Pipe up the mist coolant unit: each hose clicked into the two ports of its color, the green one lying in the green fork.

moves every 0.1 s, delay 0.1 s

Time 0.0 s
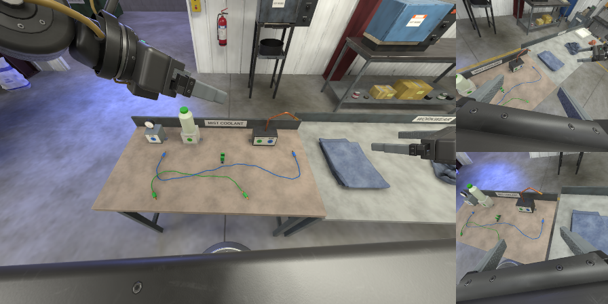C552 R609580323469568566592504539110e649524217 L486539324564559548564494423110e380499298

hold
R500502500 L500502500
R500507500e500507500 L500507500e500507500
R500514500e500515500 L500515500e500515499
R499521500e500522500 L500521500e500522500
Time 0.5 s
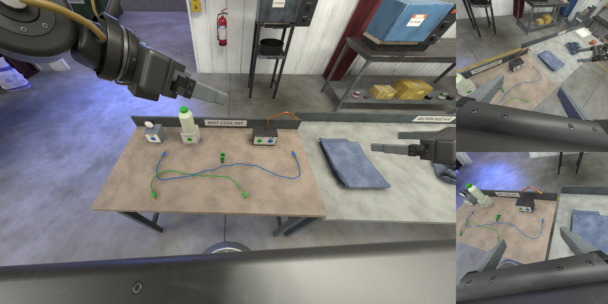C552 R609580323469568566592504539110e649524217 L486540324564559548564494423110e380499298

R500526500e500524500 L500526500e500524502
R500528500e501524501 L500527500e500524502
R500524500e500522500 L500524500e500523501
R500522500e500522500 L500522500e500523500
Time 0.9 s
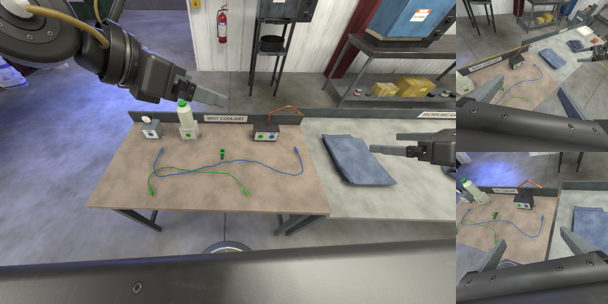C552 R609581323469568566592504539110e649524217 L486541324564559548564494423110e380500299

R500522499e500523500 L499523500e500523500
R499521500e500522500 L499521500e500521500
R499520500e500520500 L500520500e500520500
R500520500e500520500 L500519500e500520500
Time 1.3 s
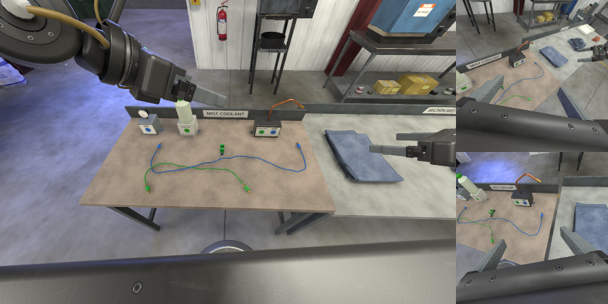C552 R609582323469568567592504539110e649524217 L486541324564559549564494423110e380500299

R500519500e500520500 L500519500e500520500
R500518500e500520500 L500518499e500519499
R500513500e499518499 L500514499e500517497
R500506500
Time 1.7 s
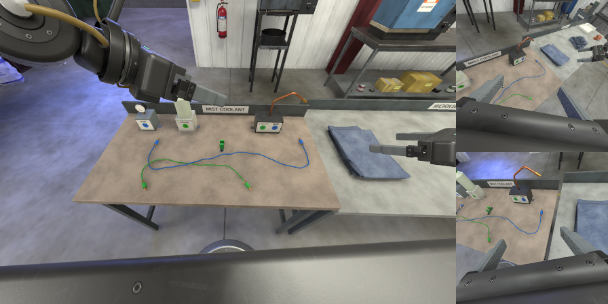C552 R609580323469568566592504539110e649524217 L486540324564559548564494423110e380499298

hold
hold
hold
hold
R499502504499501501500 L498503501497498499500
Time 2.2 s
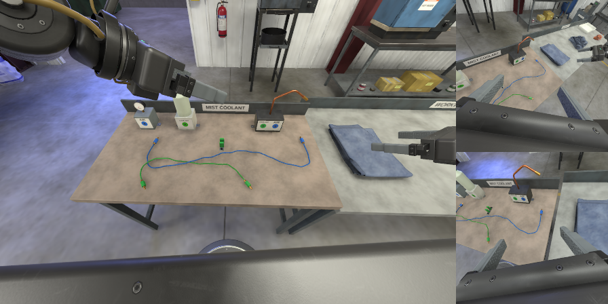C552 R609580323469568567592504539110e649524217 L486539324564559549564494423110e380499298

R499503507498502502500 L495506501494496498500
R498504511497503503500 L491511502489493495500
R497505513496504504495 L487515502483490493495
R496507519495505506500 L483519502479486492500
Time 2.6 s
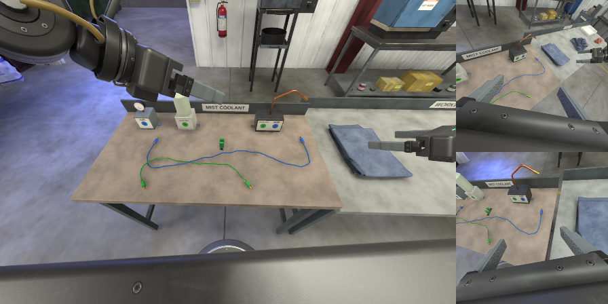C552 R608581326468569565593508536110e651526223 L483543324564562546569481430110e377503298

R495509523494506508494 L482520503477484492493
R495511526493507508500 L482522503476483493500
R495511527492508508497 L482522503476482493500
R494512527491509509500 L481522503476481493500
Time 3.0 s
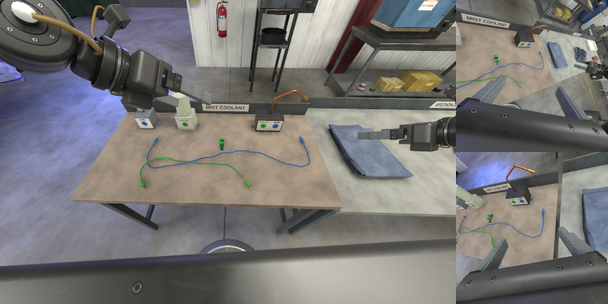C552 R606585336466571562594522526100e655534238 L476551325561569538579454459102e371509298

R492512528491509509497 L481521503476481494495e488513496
R492512528491510509500 L481521503477481495500e489511495
R492513528490510509496 L482522502477481495500e490512496
R491512527490510509500 L482521502477480496500
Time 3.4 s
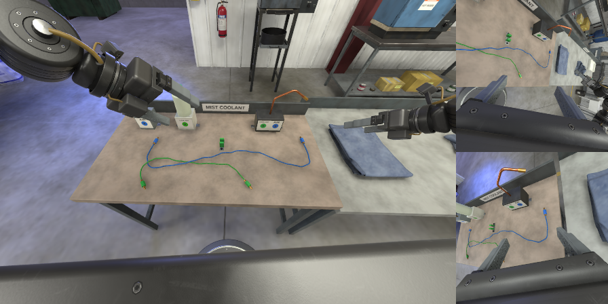C552 R604590348464574557592537509093e655551257 L468560327558576530580440501097e366515296

R489512527490510509497 L481521503477479496495
R488513525490511508500e487520539 L480522503478479497500
R488513523490511508497e488509533 L481521502478479498500
R488512523490511508500e488504530 L481521502478478498500
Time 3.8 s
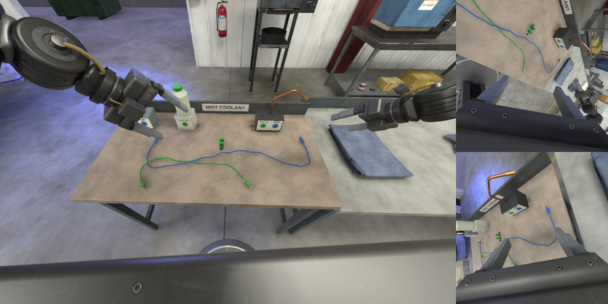C552 R599595359462578551586549489087e650561274 L460569328554582520570443544092e363520295

R488513522489511508497e487503529 L481520502479478499495
R486514520489511508500e487502527 L481521502479478500500
R485513518489511508496e488500523 L481521503479478500500
R485512516490511508500e488499523 L481521502479478501500
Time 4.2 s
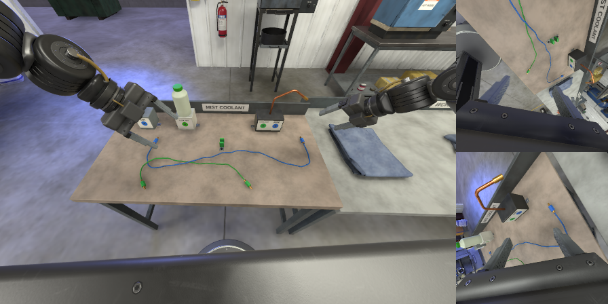C552 R594601368460580544576556467080e644562286 L452578329550586511548462579087e361525295

R484512515490511507497e487501522 L482520502480478502496
R483513513489512507500e487499521 L481520502480477503500
R483513512489512507497e487498521 L482520502481476503497
R481513509489511506500e488496518 L481521502481476504500
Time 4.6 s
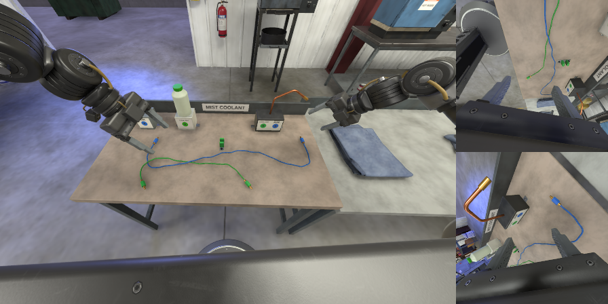C552 R587607374458582538563557446074e639561295 L444587330546589500519490598080e360528295

R480512507489511506497e488498516 L481520502481477505500
R479512505489512506500e488498516 L481520502481477505500
R478513503489512506497e489498514 L482521502482476506495
R476512499489512506500 L482521502482476507500e504501505
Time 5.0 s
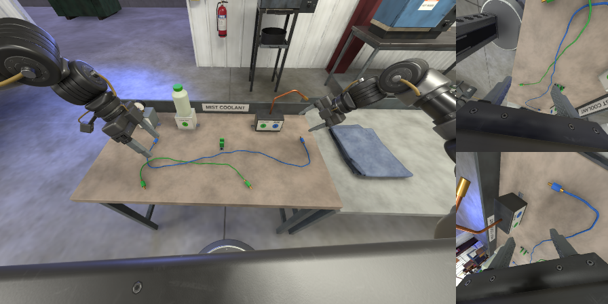C552 R578612377456584532547551428068e634560301 L436595331541591490484518597075e361532297

R474512496488512506496 L481520502482476508500e504498505
R473512494488511505500 L481519503483476508500e507495506
R473513493488511505497 L481520503483476509495e507496507
R472513491489512505500 L481520502483476509500e509500509
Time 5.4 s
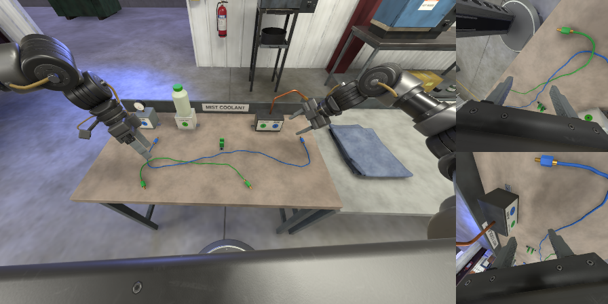C552 R567617376454585525530541414061e629563307 L428604332536591480449537578070e363530300

R471512490489512505497e490503509 L481520502484476510500e510499509
R471512490488512504500e489502510 L481520502484476511500e511500511
R471512490488512504497 L481519502485476512495e512502512
R472513490488511504500 L481520502485477513500e513502513
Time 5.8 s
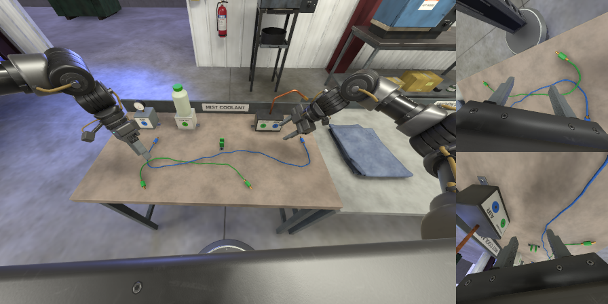C552 R555622372452586519511527404055e624566311 L420612333531590470421542544065e368531304

R472513490488511504497 L481520503485477513500e514504514
R474513491489511503500 L481520503486477514500e514508514
R475513492490510503500 L481520502486477514495e516509515
R476514493491508502500 L481520502486477515500e518509516
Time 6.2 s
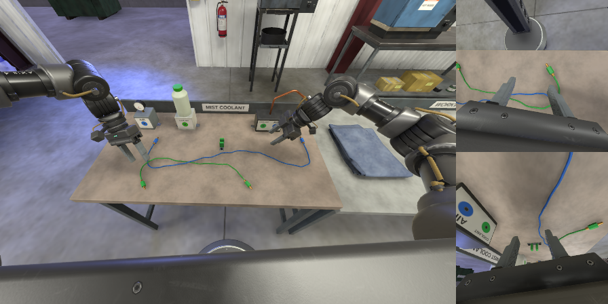C552 R544628368450586512494511401052e618571315 L412621334525588460405530506060e374533310

R478514495493507502500 L482520502487478516500e518512516
R483513497495505501500 L485523499488480515500e516515514
R488511498497503501497 L488525495490483513500
R492510499 L494523492494489509500
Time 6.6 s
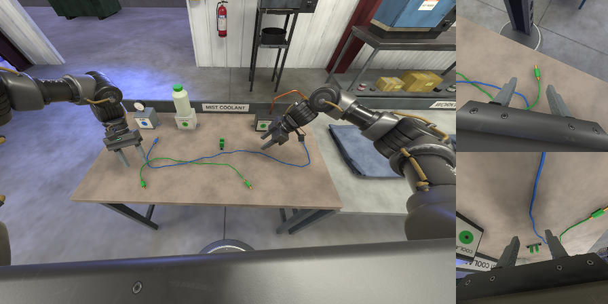C552 R535634366449586509485501401052e613575317 L405630334520585451404507472060e381540316

R493509499499500500500 L499519491497495504500
R496505499 L501511494
hold
hold
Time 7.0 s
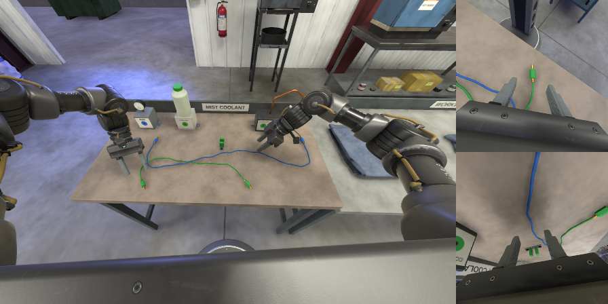C552 R533637366449586508484500401049e611576318 L404637332519584449406500465060e381544316

hold
R500500500
hold
hold
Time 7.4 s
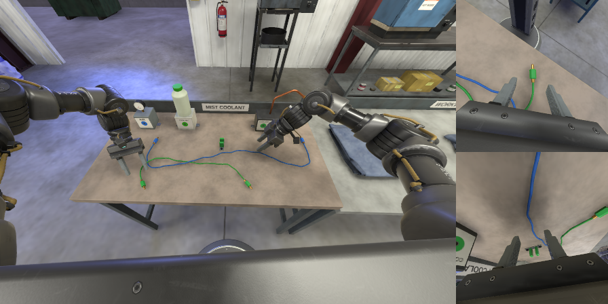C552 R533637366449586508484500401049e611576318 L404637332519584449406500465060e380543316

hold
R496507500500500500487
R492514500501499500477
R488522501
R486525502
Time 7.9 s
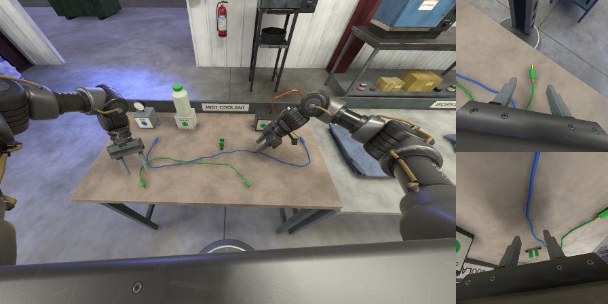C552 R531641366449586508485500401031e608579318 L404637332519584449406500465060e380543316

R487521501
R491514501
R496507501500500500500
R499502500
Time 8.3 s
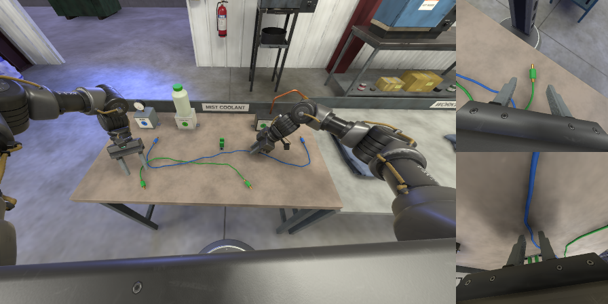C552 R526649367449586508485500401026e605583319 L404637332519584449406500465060e380543316

hold
R500500500500500500474
hold
hold
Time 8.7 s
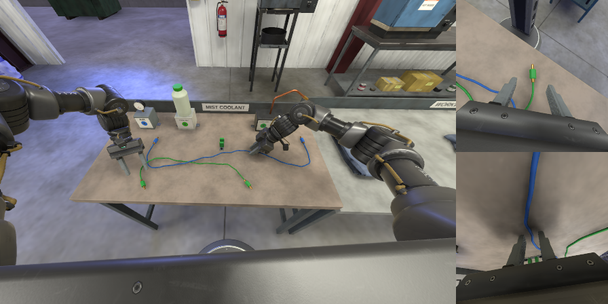C552 R526649367449586508485500401014e604583319 L404637332519584449406500465060e380543316

hold
hold
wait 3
R500492499
R500484498500499500500
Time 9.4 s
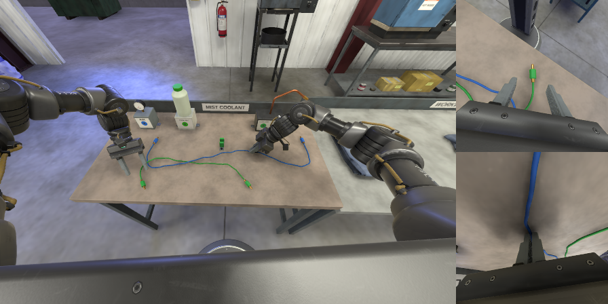C552 R526649367449586508485500401004e605583319 L404637332519584449406500465060e380543316

R500482497
R500485494500499500500
R500480489500498500500
R500475482500497500500
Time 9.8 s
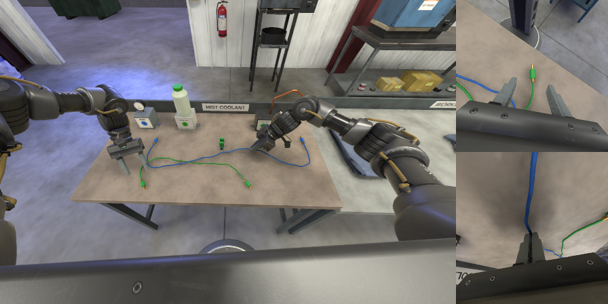C552 R526642365449586507487500401004e607579319 L404637332519584449406500465060e380543316

R499474469500495500500
R497478456499493500500
R497485449499492500500e516493492
R497494445500491499500e516488493
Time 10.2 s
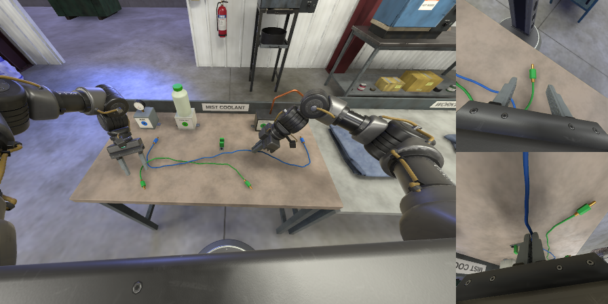C552 R525632351449586503494501400004e613576317 L404637332519584449406500465060e380543316

R497499443500491500500e514493492
R497500443499491500500
R497501443499492500500
R497504446499492500500
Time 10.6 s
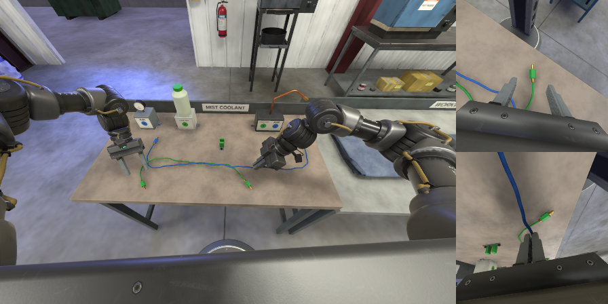C552 R524631327449586498506501400004e617576313 L404637332519584449406500465060e380544316

R497513452499492501500
R498522461499494501500
R499531475499496500500
R500535487 L500500500
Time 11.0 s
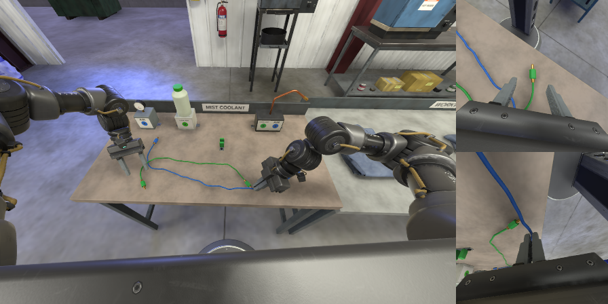C552 R523638309449586492516500401004e618583310 L404637332519584449406500465060e380544316

R500530495500499500500
R500521498
R500511499
hold
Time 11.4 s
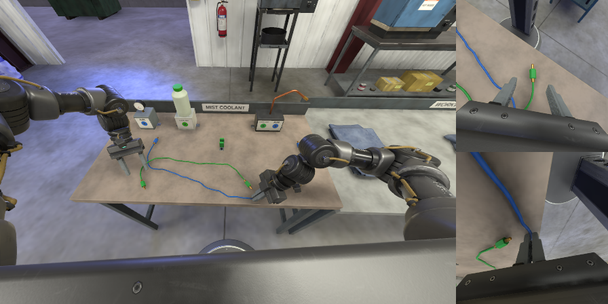C552 R522649307449586491517500402004e618590306 L404637332519584449406500465060e380544316

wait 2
R500499500500500500510
R500499500500500500509
R500500500
hold
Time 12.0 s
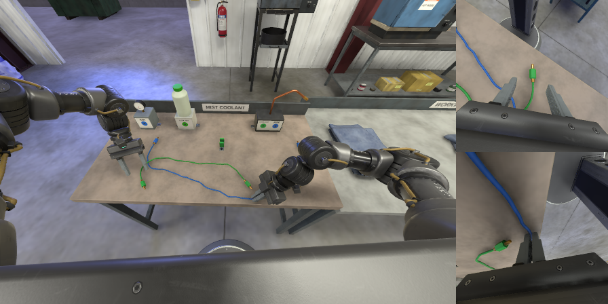C552 R522649307449586491517500401013e618590306 L404637332519584449406500465060e380544316

R502496500500500500504
R506489501
R512479503499501499514
R516470506498502498500
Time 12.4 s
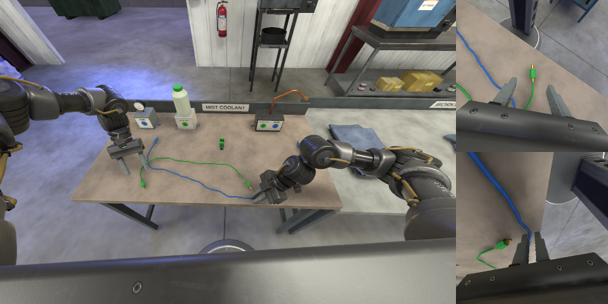C552 R524646307450586491517500401024e620586306 L404637332519584449406500465060e380544316

R512471509495505494505e500468516
R503480512490511489500e482466529
R494489515486515484504e464461540
R489494517485517481500e455456542
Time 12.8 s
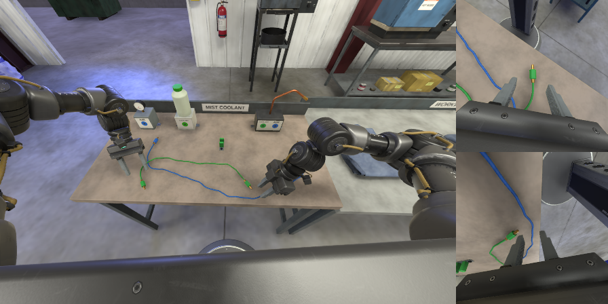C552 R527636311458590487505488401036e614572317 L404637332519584449406500465060e380544316

R487496517486518480503e448454539
R487497517487519479500e445453533
R488497516489520478504e442454527
R488496517490520478500e440455520
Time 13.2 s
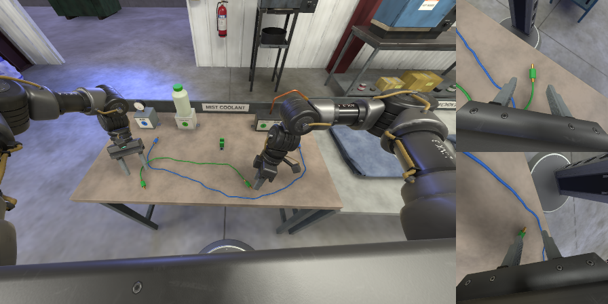C552 R523634318481595476473472408043e592552331 L404637332519584449406500465060e380544316

R487496517491519478504e438463514
R487495517492519477500e435469509
R488496516494519477504e435476504
R488496517495518476500e431482499
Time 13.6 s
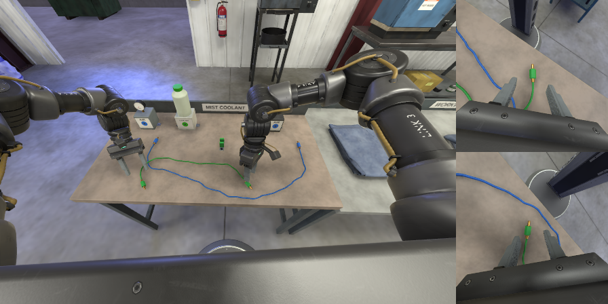C552 R518633326504594466439475425051e565539336 L404637332519584449406500465060e380544316

R489498514497517477503e434490495
R491503510498515479500e440499492
R495508505499511484500e454504492
R501514498500506491500e477509496
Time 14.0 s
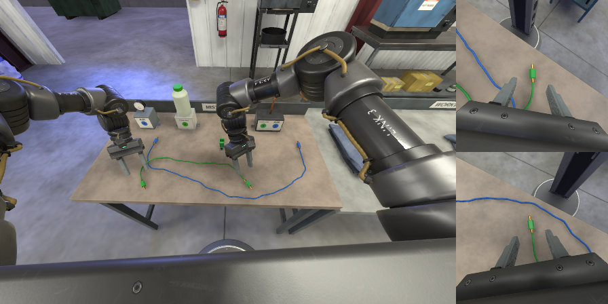C552 R514633331524587458418495443054e540537333 L404637332519584449406500465060e381544316

R504513495500503496500
R503507497
hold
hold
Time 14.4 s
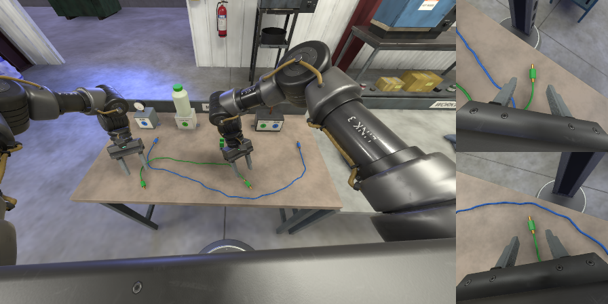C552 R514637330528586456416500446054e538540333 L404637332519584449406500465060e380544316

hold
R503506496500498500488 L501507494500500500486
R506514491500497500482 L503514489500500500480
R508521487 L504520485
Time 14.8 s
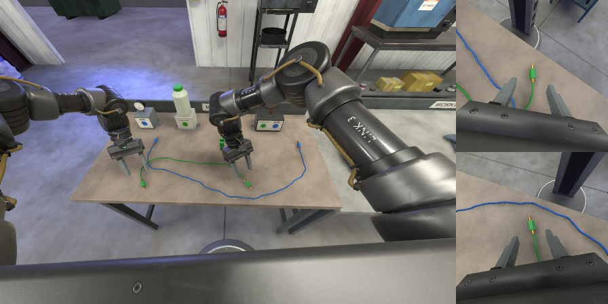C552 R515639329529586457417500445053e539542333 L404639330519584449406500465051e379546315

R508524487500499501500 L505523484501499500500
R508521489 L505520486
R506514493 L504514491500500500500
R503507497 L502507496
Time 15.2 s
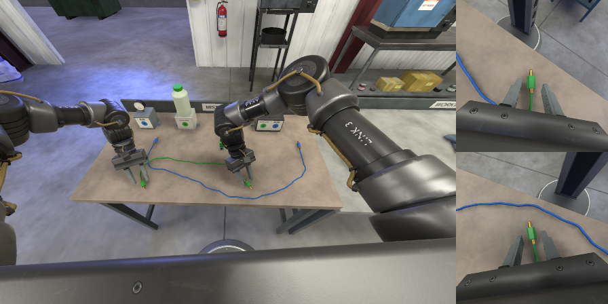C552 R518647324529586457417499444036e543548335 L406647324519584449407500464040e376551313

hold
hold
R500500499500500500464 L500500499500500500460
hold
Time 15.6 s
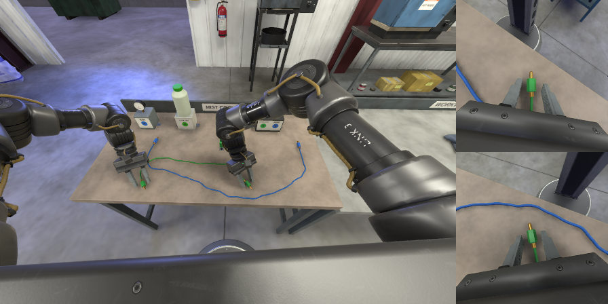C552 R518649324528586457417499444036e543548335 L407649324519584449407500465040e375552313

hold
hold
hold
hold
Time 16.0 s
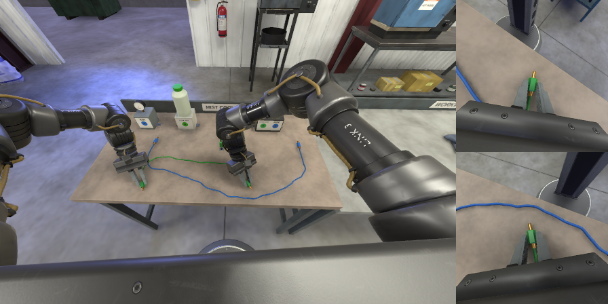C552 R518649323528586457417499444017e543549335 L407649324519584449407500464017e375552313

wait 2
R500493501500499500500 L500491501
R500486501501498500500 L501482501502502499500
R501481502501495503500 L502476503505508496500
R502479504501491505500 L504476506509515493500e495476495
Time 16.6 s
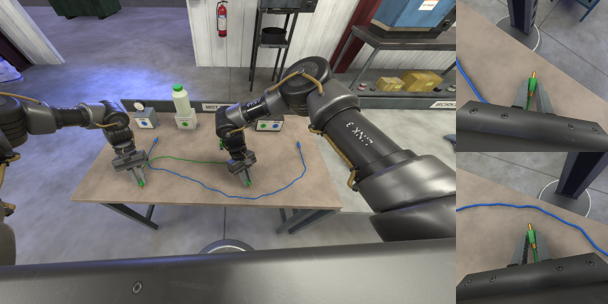C552 R518645323529586459419499442017e544544334 L407644324519585450406502467017e373547311

R504480507501487507500 L505480509512520490500
R504481509502484509500e509473498 L506484511513524489500
R504483511502481510500 L506487511514525490500
R504484512503479510500 L506487511514526491500
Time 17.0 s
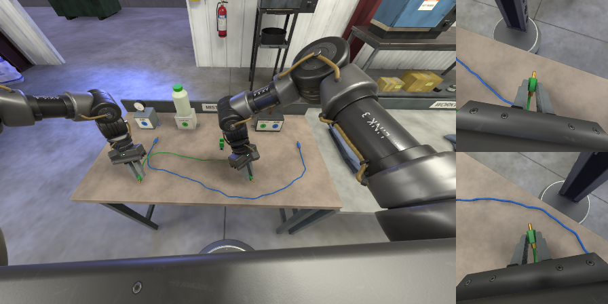C552 R520637327527590466433492427017e548534334 L409636328518590460402519499017e371539309

R505485511503478509500 L506486511514526491500
R505484512503478508500 L506486512514527492500
R505485512504478508500 L506487512514527493500e495491494
R505485512504477507500 L506487511514527494500e495493494
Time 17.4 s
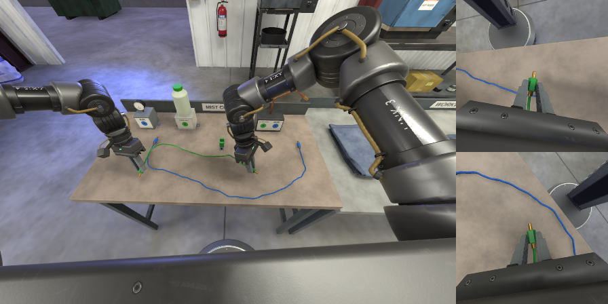C552 R522630332524595478461489409017e553525333 L411630333516595472412526540017e370534306

R505485512504477506500 L505486511514528495500
R505486512504477505500 L505486511514528497500
R505486512504477505500 L506486511513528498500
R505487513505477504500e509481493 L507486512513528498500
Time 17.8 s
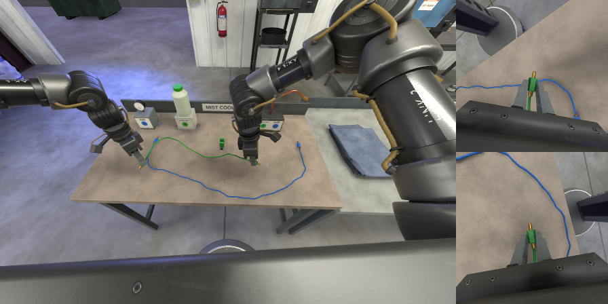C552 R524625337520598492494493400017e558517331 L414625338513598486438519576017e369530304

R505487513505477504500e510484494 L507486512513528499500
R506487513505477503500e516492497 L506487512513528500500
R506488514505476502500e517495498 L506488512512528501500
R506490514506476501500e512492496 L507488513512529502500
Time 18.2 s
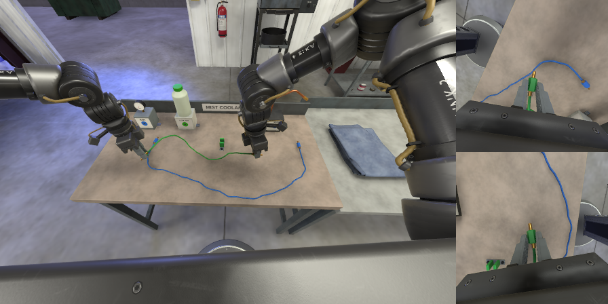C552 R526619343516599505528500404017e563512329 L416620343511599499475504597017e369525303

R506490514506477500500 L507489513512528503500
R506491514506477499500 L506490513512528504500
R506492515506477498500 L507491513512528505500e505491501
R507494516506477498500e514499499 L508492514512529506500e506490501
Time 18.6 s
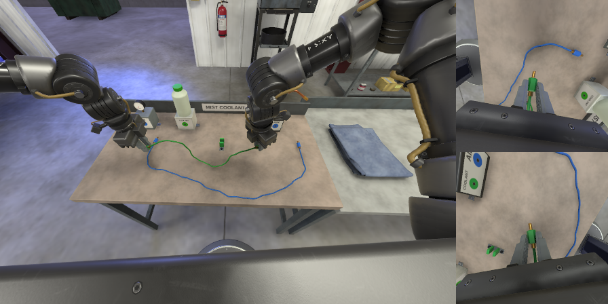C552 R529615349513597519559508420017e567508327 L419615348509599512516486598017e370521303

R508497517507477497500e518506501 L508494515512528507500e506493503
R509499518507477497500e521512503 L508495516511528507500
R509502520507478496500e520515504 L509497517511528508500e504505506
R509506521507478495500e517515504 L510499517511527510500e505509508
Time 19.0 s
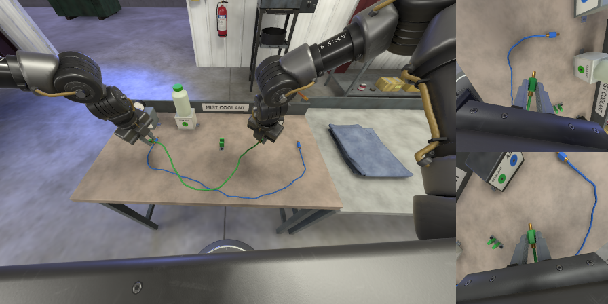C552 R532614356508595531583511445017e575512328 L422613355507596526556475579017e373520305

R510513522507479494500e515518505 L510504519511527511500e509507510
R512519524507481494500e520526506 L511507521511527511500
R513526525507483495500e519532507 L514515524511526512500
R513531526506485495500e520536506 L517523527511525513500
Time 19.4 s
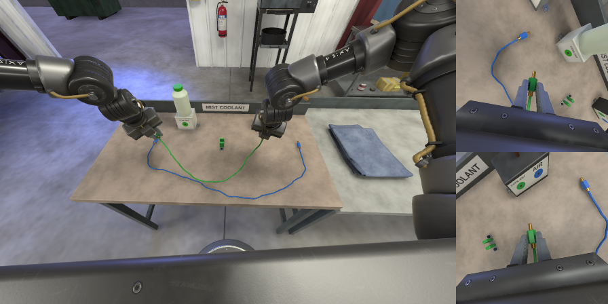C552 R537620366505590542596507472017e582522330 L427615363505592538585476546017e378523310

R512532527505487496500e518539505 L519532530510524514500
R511530527504489496500e515534503 L519538532509522513500e522537523
R509524527504491497500e510528502 L518538534508520512500e521540521
R506518527504494497500e509527501 L515535535507517511500e525532518
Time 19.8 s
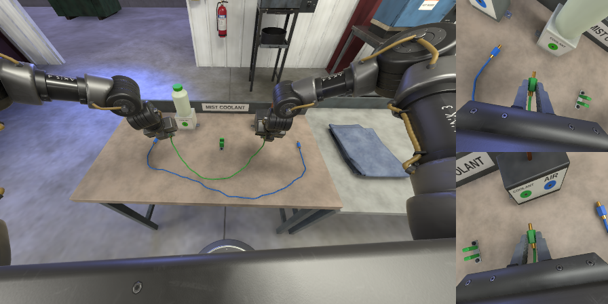C552 R542633377503587549600502490017e588537331 L435629376503587549599490512017e388536319

R504512526503496498500 L511525536505512508500
R504508524501497499500 L507515535503506504500
R502504521 L504507530502503501500
R500502515 L501503522
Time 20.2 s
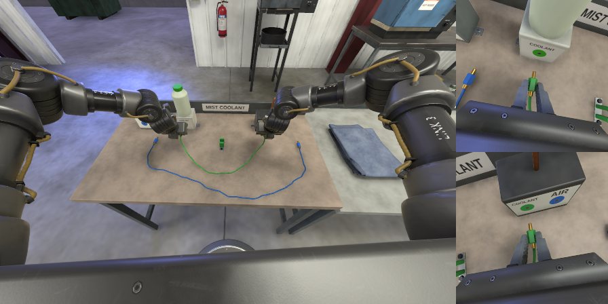C552 R544638388502586551600499496017e588543332 L439638391502584554600500497017e397544324

R499500509 L500500512
hold
hold
hold
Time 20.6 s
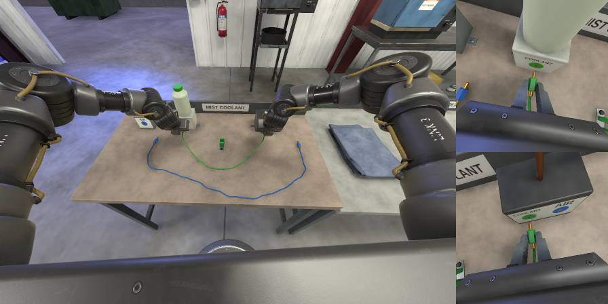C552 R544639391502586551600500496017e588544332 L440639395502584555600500496017e398545325

hold
R501500502500498500500 L500501503500501501500
R502501505499497501500 L500502505501502501500e499507500
R502501506 L500501506e497508498
